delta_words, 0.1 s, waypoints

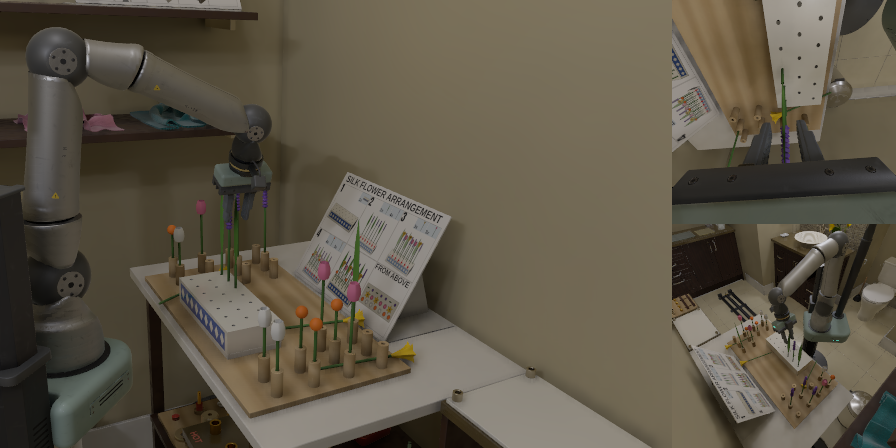R -194 430 1359, -19 93 31, -86 0 -51, 30. Camera 670, 1 31 95, 100 -4 0

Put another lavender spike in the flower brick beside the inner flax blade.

R right 3 up 18 near 6 tipaway 1
